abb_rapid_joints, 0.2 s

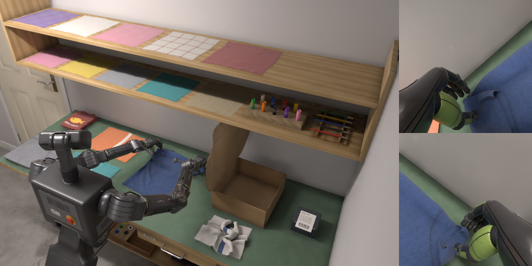R joints 55 18 -49 49 16 -35 37, 746 -208 33, 35 -2 -94, 94 -1 35, 34, tips 15 22 125, 21 71 125, 4 71 126, -13 72 121, -27 73 110. L joints 60 6 -54 33 16 -23 33, 772 114 35, 42 -3 -91, -90 15 -42, 34, tips 15 -22 125, 21 -71 126, 4 -71 125, -13 -72 122, -28 -74 109. Torso joints 440. Base. Camera -626 -908 1384, 72 37 -58, 46 -89 0
T_ROB_R: MoveAbsJ [54.7,18.1,-48.7,49.0,16.0,-35.2,36.8], vmax, fine, tool0;
T_ROB_R: g_MoveTo 34.0;
T_ROB_R: Set_thumb [14.8,22.0,124.6];
T_ROB_R: Set_index [20.9,71.2,125.3];
T_ROB_R: Set_middle [3.6,71.0,125.5];
T_ROB_R: Set_ring [-12.9,72.1,121.3];
T_ROB_R: Set_little [-27.4,73.3,109.7];
T_ROB_L: MoveAbsJ [60.3,6.0,-53.5,32.7,16.1,-22.7,33.4], vmax, fine, tool0;
T_ROB_L: g_MoveTo 34.3;
T_ROB_L: Set_thumb [15.4,-21.9,124.7];
T_ROB_L: Set_index [20.9,-71.0,125.5];
T_ROB_L: Set_middle [3.8,-71.5,125.3];
T_ROB_L: Set_ring [-12.7,-71.6,121.6];
T_ROB_L: Set_little [-27.8,-73.8,109.2];
Set_torso [440.4];
Set_base [0.0,0.0,0.0];

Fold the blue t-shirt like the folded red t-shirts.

T_ROB_R: MoveAbsJ [55.7,18.9,-48.7,51.1,18.2,-38.1,35.6], vmax, fine, tool0;
T_ROB_R: g_MoveTo 34.2;
T_ROB_R: Set_thumb [15.0,22.2,124.3];
T_ROB_R: Set_index [20.9,71.4,125.6];
T_ROB_R: Set_middle [3.7,71.3,125.8];
T_ROB_R: Set_ring [-12.8,72.2,121.3];
T_ROB_R: Set_little [-27.7,72.9,109.7];
T_ROB_L: MoveAbsJ [60.6,7.7,-54.1,36.6,17.8,-25.9,33.0], vmax, fine, tool0;
T_ROB_L: g_MoveTo 34.2;
T_ROB_L: Set_thumb [15.4,-21.6,124.9];
T_ROB_L: Set_index [20.8,-71.5,125.7];
T_ROB_L: Set_middle [3.8,-70.8,125.7];
T_ROB_L: Set_ring [-12.7,-71.5,121.4];
T_ROB_L: Set_little [-27.5,-73.9,109.0];
Set_torso [441.7];
Set_base [0.1,0.0,0.0];
